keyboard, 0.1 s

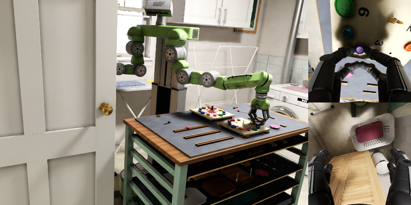R -514 441 1806, 0 100 0, 29 0 -96, 126, tips 18 -74 147, 18 74 147, -18 74 147, -18 -74 147. L 616 468 1370, 13 98 12, -67 0 74, 15, tips 18 16 146, 18 -16 146, -18 -5 143, -18 7 143. Base. Camera 522, 2 27 96, 100 -6 0

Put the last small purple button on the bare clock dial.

L> x14 thumb 0 5 2 index 0 -7 2 middle 0 -3 1 ring 0 3 1
